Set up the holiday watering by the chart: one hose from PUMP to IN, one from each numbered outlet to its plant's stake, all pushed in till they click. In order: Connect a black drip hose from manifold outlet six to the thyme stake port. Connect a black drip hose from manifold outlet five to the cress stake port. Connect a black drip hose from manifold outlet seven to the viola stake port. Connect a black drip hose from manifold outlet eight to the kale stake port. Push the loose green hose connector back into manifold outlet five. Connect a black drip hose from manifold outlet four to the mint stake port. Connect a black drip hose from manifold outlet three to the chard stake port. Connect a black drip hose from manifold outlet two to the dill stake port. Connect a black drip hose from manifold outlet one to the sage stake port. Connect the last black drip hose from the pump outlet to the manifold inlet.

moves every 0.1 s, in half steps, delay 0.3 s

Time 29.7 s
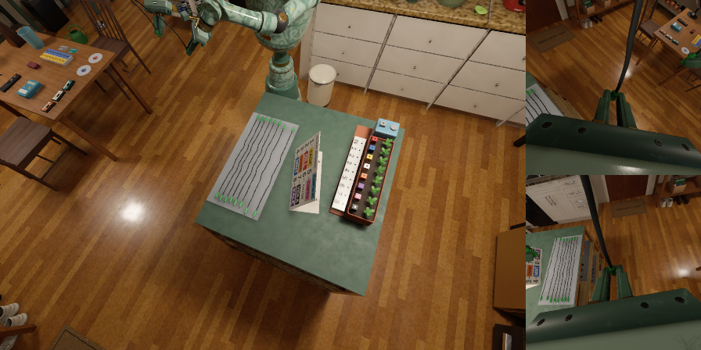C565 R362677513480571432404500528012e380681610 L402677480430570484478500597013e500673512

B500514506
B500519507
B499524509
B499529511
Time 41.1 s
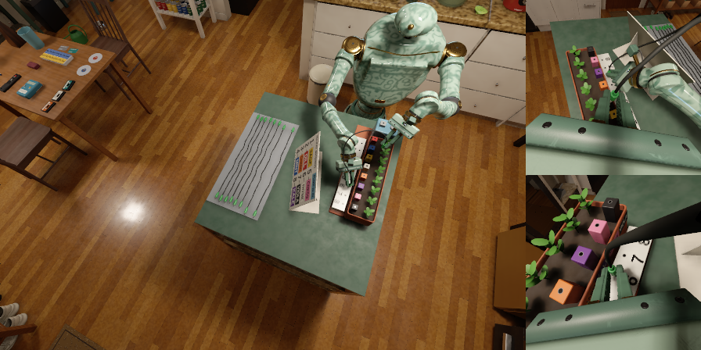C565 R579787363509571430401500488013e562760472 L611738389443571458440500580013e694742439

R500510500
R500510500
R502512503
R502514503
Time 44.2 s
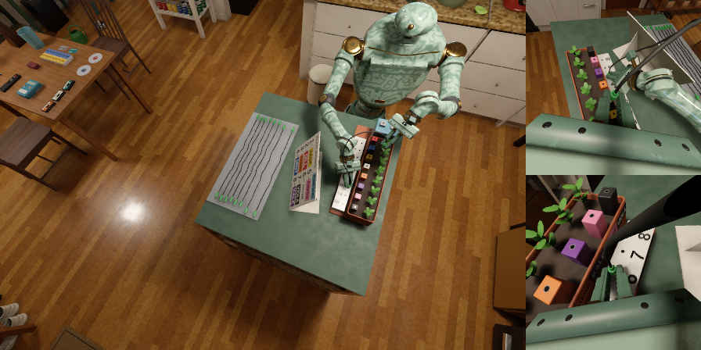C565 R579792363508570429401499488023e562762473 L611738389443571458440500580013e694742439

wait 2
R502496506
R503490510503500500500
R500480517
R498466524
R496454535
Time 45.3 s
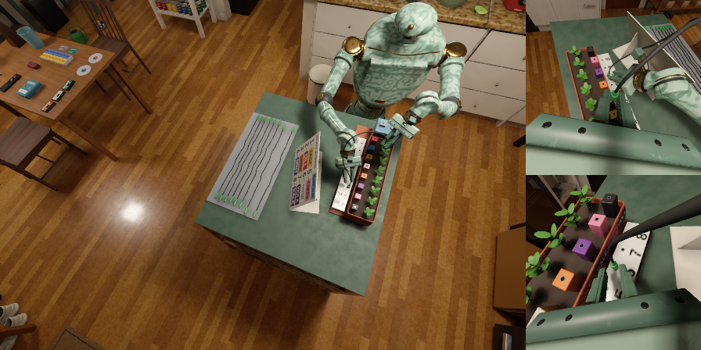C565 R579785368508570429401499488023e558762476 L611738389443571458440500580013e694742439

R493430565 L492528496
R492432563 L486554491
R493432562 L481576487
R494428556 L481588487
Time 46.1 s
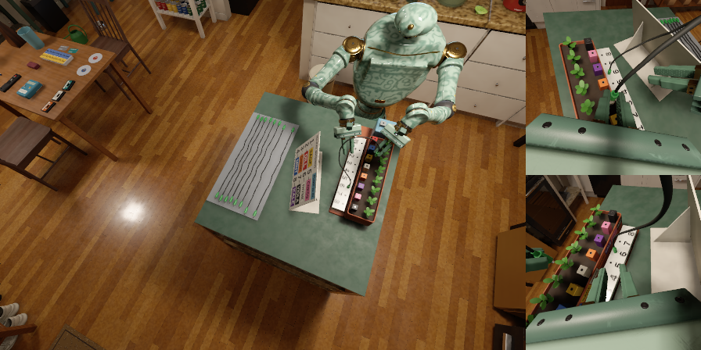C565 R575756393509570429401500488023e540753487 L607754386443571458440500580013e693751441

R499460513501500502500 L496524498
R500480507 L499510498
R500490503 L500504500
hold
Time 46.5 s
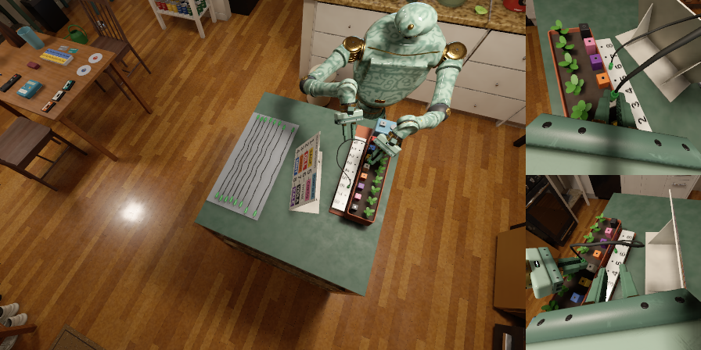C565 R575741400509570429401500487023e537744488 L604768384443571458440500580013e692757443

R501496502
hold
hold
hold
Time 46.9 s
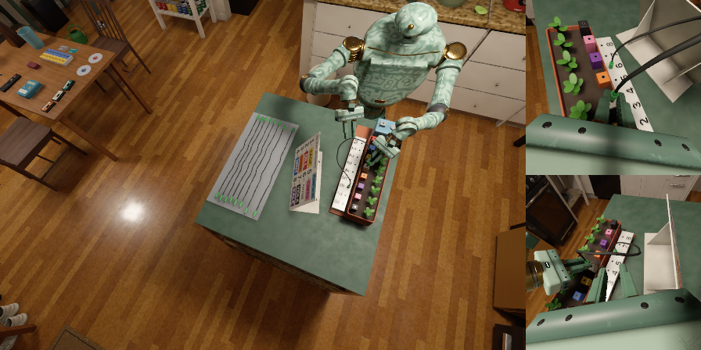C565 R574738400509570430401499487023e537742488 L604770383443571458440500580013e692758443

hold
hold
R500500503
hold
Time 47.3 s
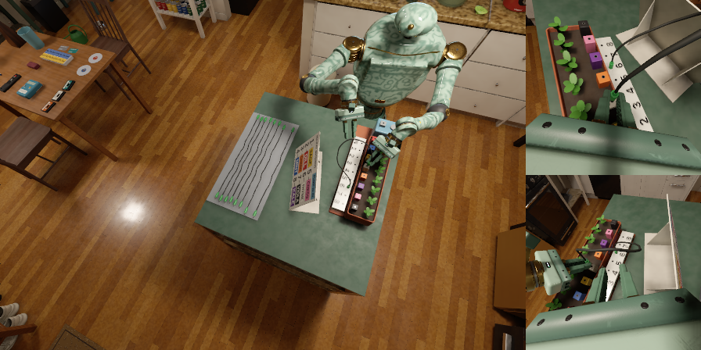C565 R575738400509570430401499487023e538742488 L604770383443571458440500580013e692758443

R498500501
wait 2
L500500503
L500502503
L499504506
L501506504
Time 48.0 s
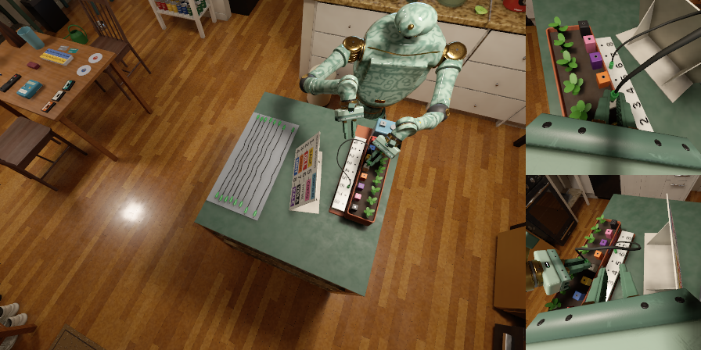C565 R574738400509570430401499487023e537742488 L604769383443571458440500580013e692758443

L501506504
L501506502
L501508502
L501510502
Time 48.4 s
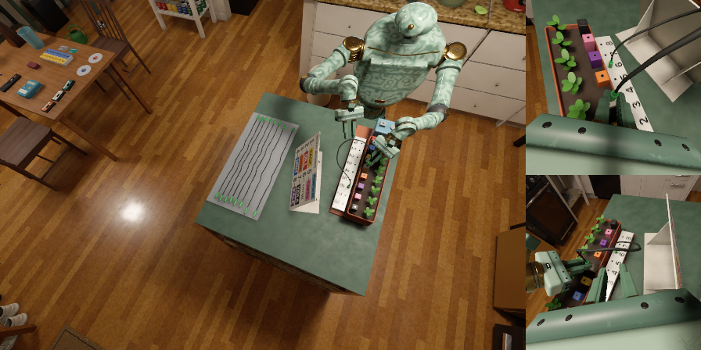C565 R574738400509570430401499487023e537742488 L604770384443571458440500580013e692759443

L501512502
L501512502
L501516502
L501518502
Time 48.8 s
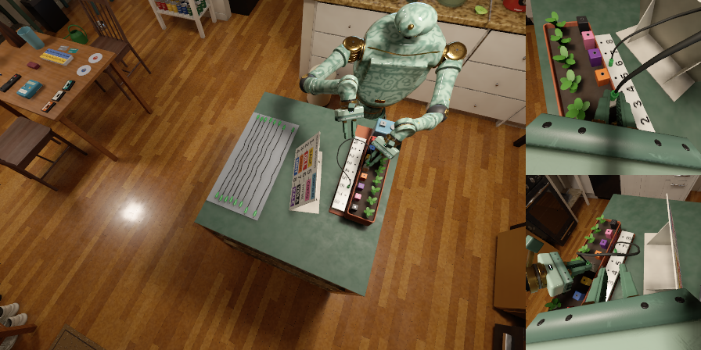C565 R574738400509570430401499487023e537742488 L604772384443570457440500580013e692760444

L501522502
L501524502
R500500500 L501528502
L501530502
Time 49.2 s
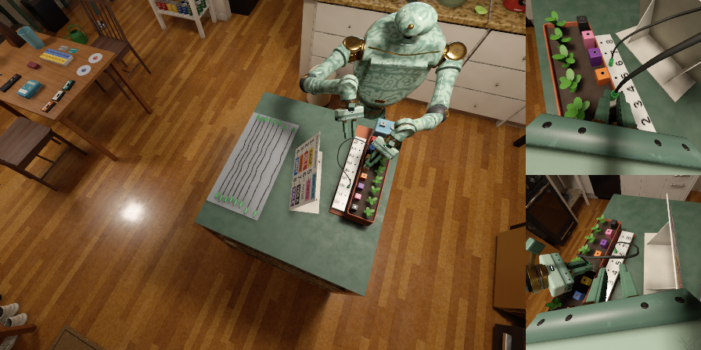C565 R574738401509570429401499487023e537742488 L604773384442569457440500580013e693761444

L501530502
L501534502
L499500498500500500500
hold
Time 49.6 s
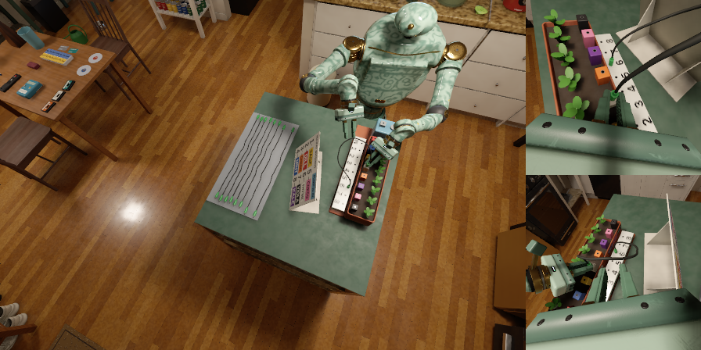C565 R574738401509570429401499487023e537742488 L604774384442568456440500580013e693763444

hold
hold
hold
hold
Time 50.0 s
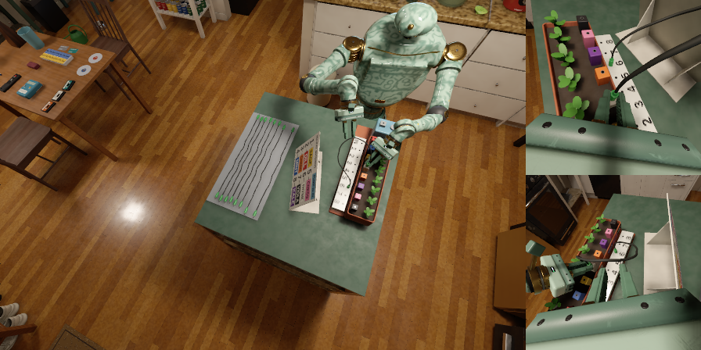C565 R574739401509570430401499487023e537742488 L604774384441568456440500580013e694763444

L500500500
hold
hold
hold
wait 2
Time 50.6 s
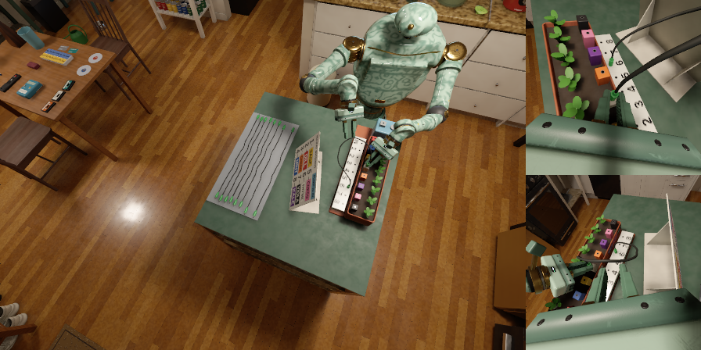C565 R574738401509570429401499487023e537742488 L604774384441568456440500580013e693763444

hold
hold
L500498500500500500510
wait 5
L501500502
L502496503
L505490504
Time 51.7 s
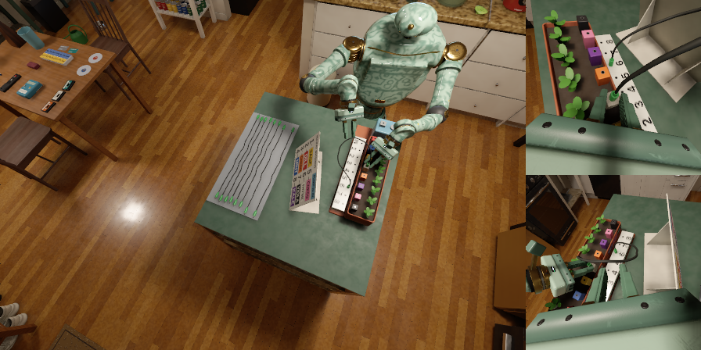C565 R574738401509570430401499487023e537742488 L604774384441568456440500580023e693763444

L508476504
L510462507
L512444509
L510430507
L510416507
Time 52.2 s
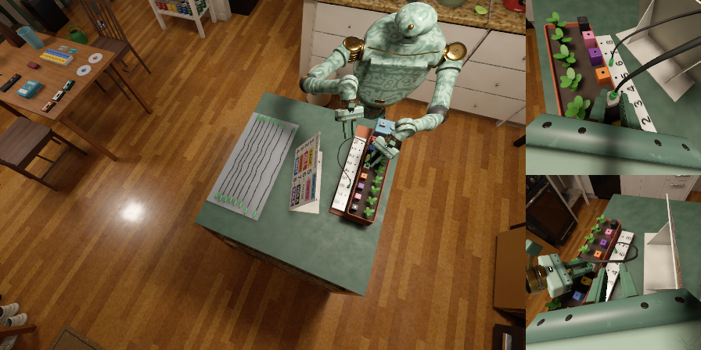C565 R574738401509570430401499487023e537742488 L604772385441568456440500580023e694762444

L510408507
L513408511
L517412513
L515430511
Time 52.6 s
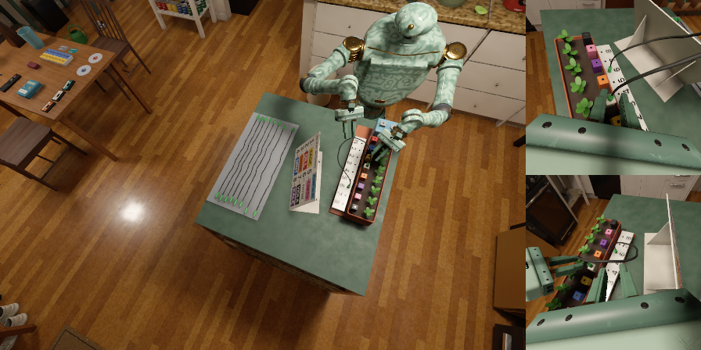C565 R574738401509570430401499487023e537742488 L607758386441568456440500580023e695756442

L513450508
L506474505
L502490503
hold
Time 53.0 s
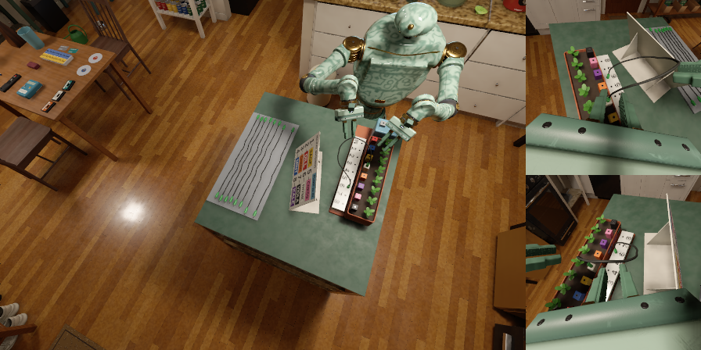C565 R574738401509570429401499487023e537742488 L610740388441568456440500580023e694745440

hold
L501498502
R501492502e500490503 L501490502e501490502
R501480502e499478506 L501480502e501478504
R501468504e502466509 L501470504e502466509
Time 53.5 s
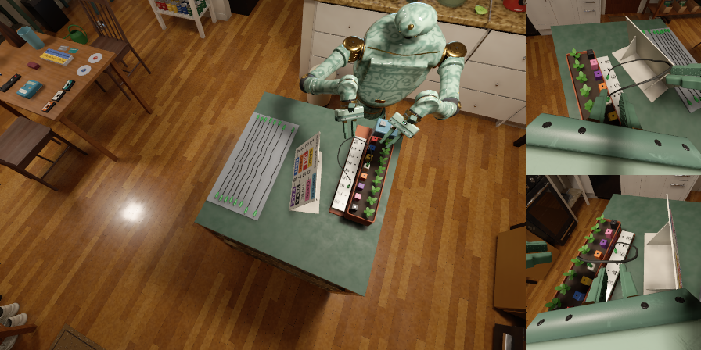C565 R574738401509570430401499487023e537742488 L610737389441568456440500580023e694743439

R502462506e503458510 L501462504e501458512
R502454503e504452509 L501452504e499450513
R501446502498500501500e508448507 L501448502e497446512
R501450502e508452507 L501452502e498450514
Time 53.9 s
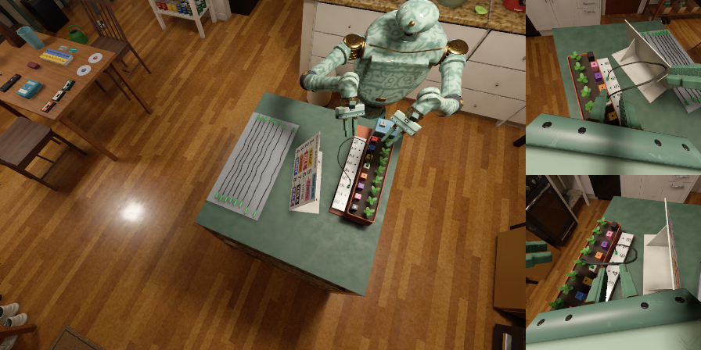C565 R574734401509570429401499487023e538738489 L610732389442568456440500580023e695739440

R501454502e506454508 L501454502e498452514
R501460502e506458508 L500460503e498456514
R500460500e506456508 L500460503e498456514
R500458500e508456507 L501458502e498454514
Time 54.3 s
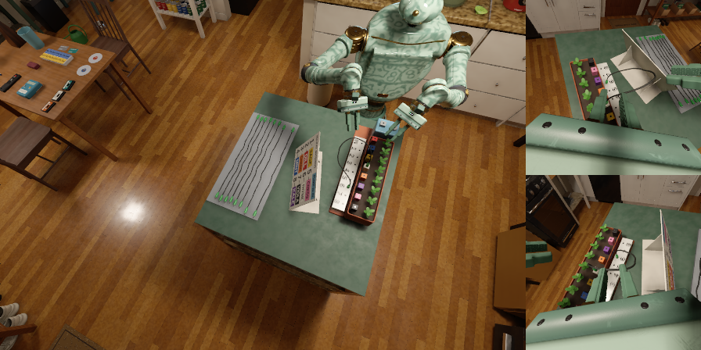C565 R575723401508570429401499487023e539727491 L611722389441568456440500580023e694728443

R501456502e508454507 L501456502e497452512
R501458502e505456506 L500458500e497454512
R500460500e506458505 L500460500e498456511
R500460500e506460505 L500462500e498458511
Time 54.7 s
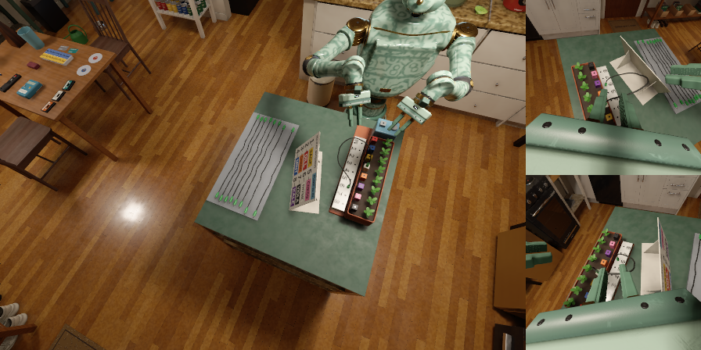C565 R575714401508570429401499487023e540718492 L611713390441568456440500580023e693718446

R501458502e506456505 L501458502e498456511
R501458502e506458505 L501458502e497456510
R501460502e505460504 L501458502e497456510
R500462500e505462504 L500462500e497460510
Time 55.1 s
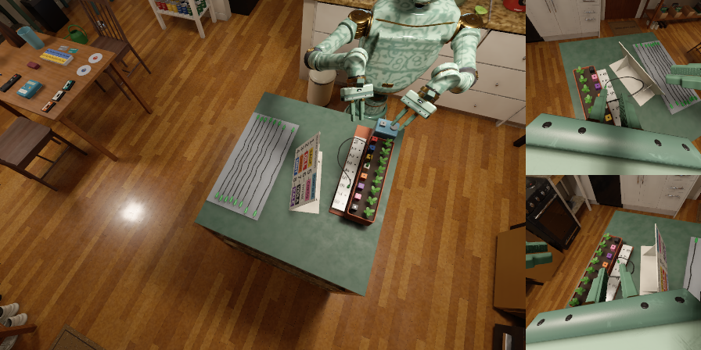C565 R574706401508570429401499487023e542709493 L610705389442568456440500580023e693708448

R500466500e504462505 L500466500e497462510
R501464502e504460505 L501464502e497460510
R500456503e505456504 L501456502e497454510
R498456501e507456502 L501456502e494454509
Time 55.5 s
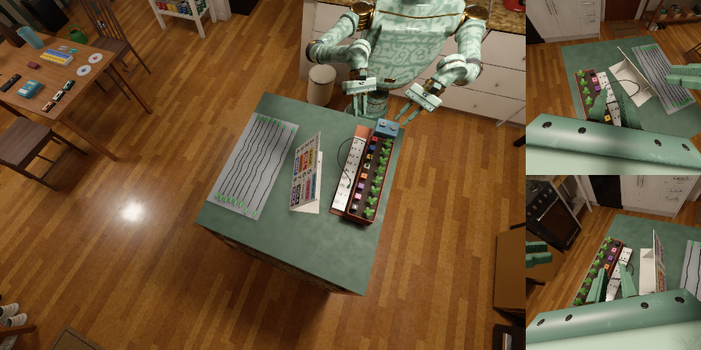C565 R574698401508570429401499487023e543700494 L610697389441568456440500580023e692699450

R500456500e507456502 L500456500e494452509
R502456499e507454502 L500456500e494452509
R501454502e504452502 L500456500e496452508
R501458502e504456502 L501460502e496458508
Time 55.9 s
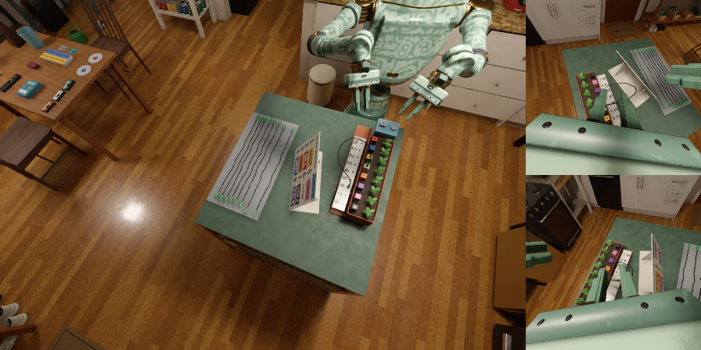C565 R574690401508570429401499487023e544691495 L611688389442568456440500580023e691690452

R500464500e504460502 L501464502e496460508
R500470500e502464503 L500470500e498466507
R501480502502500499500e503476500 L500480500
Re502488499
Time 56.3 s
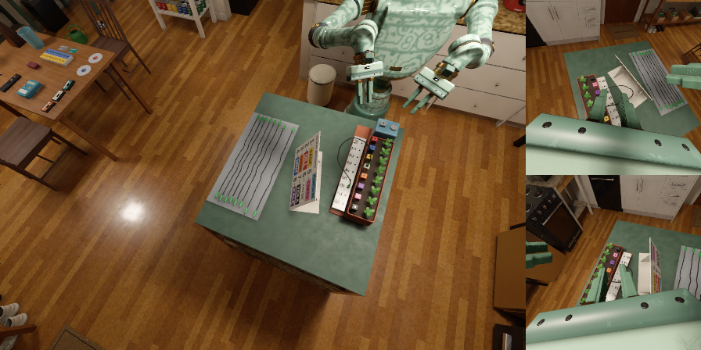C565 R574680401508570429401499487023e545681496 L610679389441568456440500580023e690680454

R500498500
hold
hold
hold
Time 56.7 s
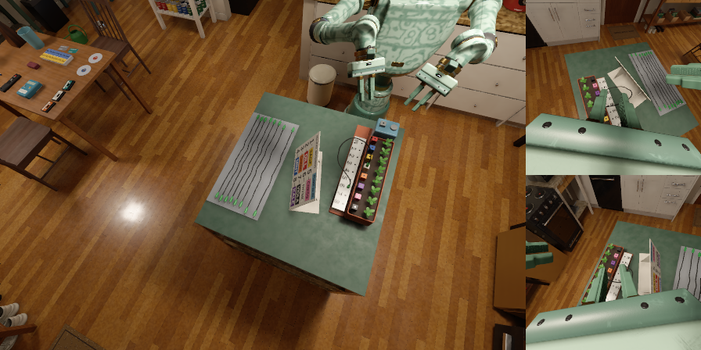C565 R575678401509571430401500487023e545676496 L610676389442568456440500580023e689675455

L501496502
B500499499
B500496498
B500491497
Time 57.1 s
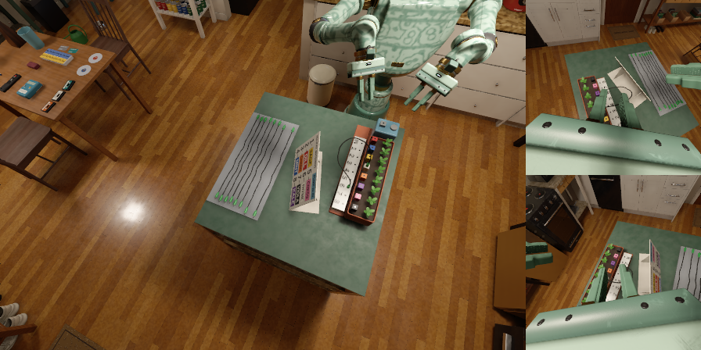C565 R574677401509571430401500487023e545676496 L610676389441568456440500580023e689675455

B500487496
B500483494
B500479492
B499476490
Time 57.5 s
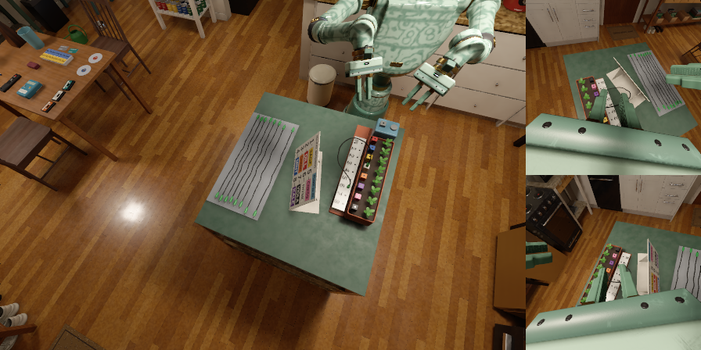C565 R571677401508571430401500488023e543676497 L607676390441568456440500580023e687675455

B499472489
B500468488
B500464487
B499461485
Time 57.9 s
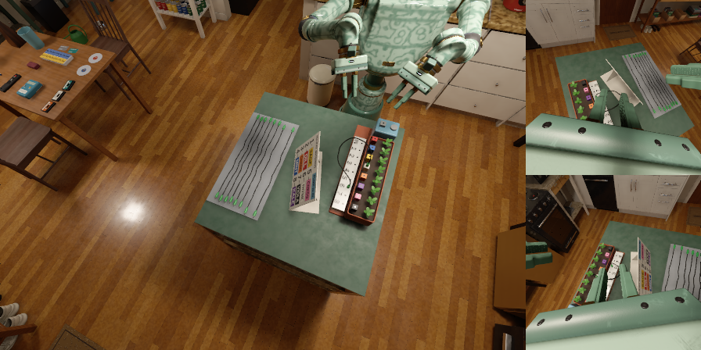C565 R559677406506571429400500490023e534676501 L594676393440568458442500582023e677675457

B499458484
B499456483
B499453482
B499450481
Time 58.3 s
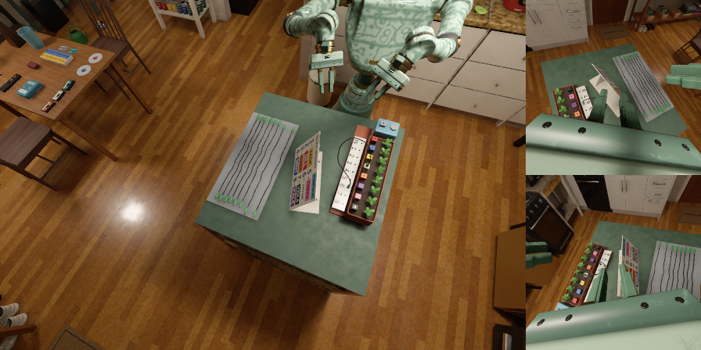C565 R538677413504571429400500495023e518676510 L573676399438568461446500584023e659675459

B499448480
B499446480
B499445479
B499444479
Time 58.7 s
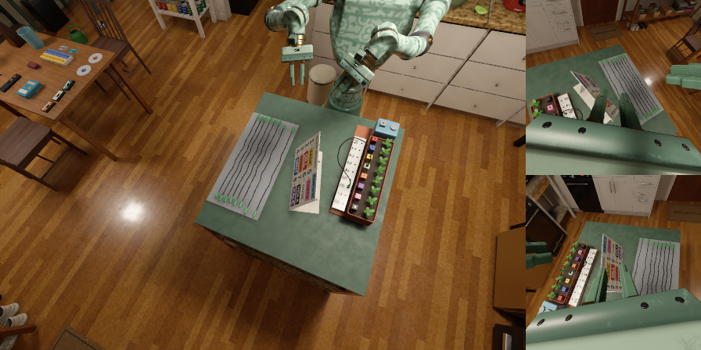C565 R511677425500571429400500500023e497676522 L545676409436568464450500587023e635675464

B498443478
B498442478
B499442478
B499442478
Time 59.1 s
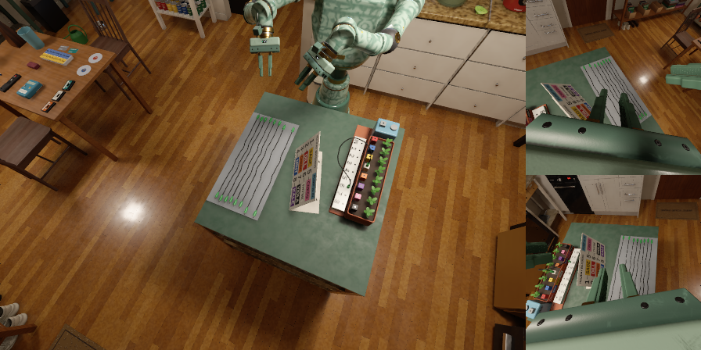C565 R481677440495571429400500506023e473676537 L514676422434568468456500590023e607675471

B498442478
B498442478
B499443479
B499445479
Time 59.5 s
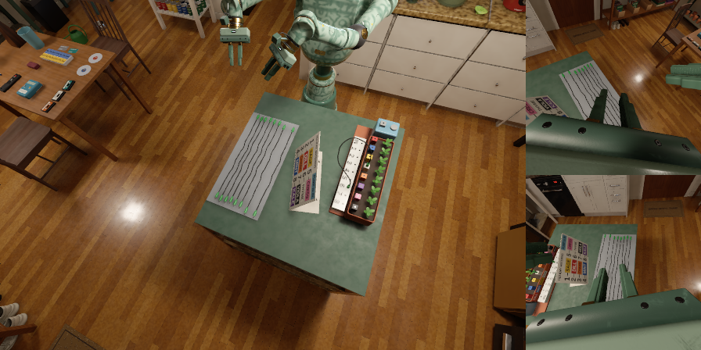C565 R450677458491571430401500513023e449676555 L482676437432568472462500592023e579675480

B499447479
B499448480
B499450481
B499452482
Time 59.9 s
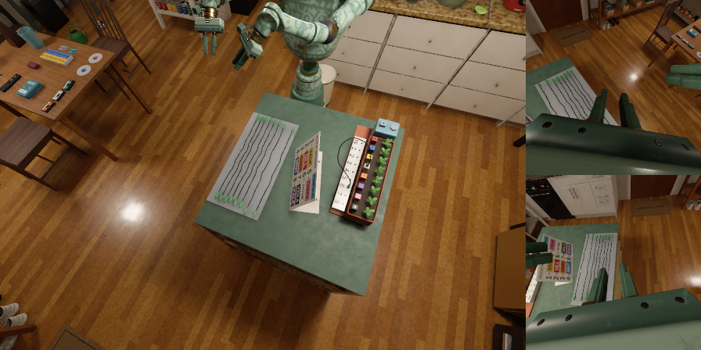C565 R422677477487571430402500519023e426676574 L452676455431568476468500595023e551675492

B499455483
B499457484
B499460485
B499464486
